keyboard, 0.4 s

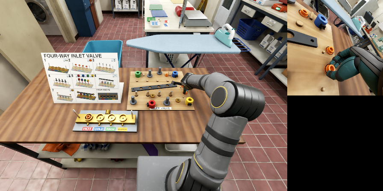R 277 594 549, 2 100 3, 57 -3 82, 16, tips 13 25 104, 20 52 105, 6 54 105. Base. Camera 1481, 0 76 65, 100 0 0

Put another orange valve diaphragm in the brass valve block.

> r1 x16 thumb 1 9 -2 index -1 -6 -1 middle -1 -6 -2
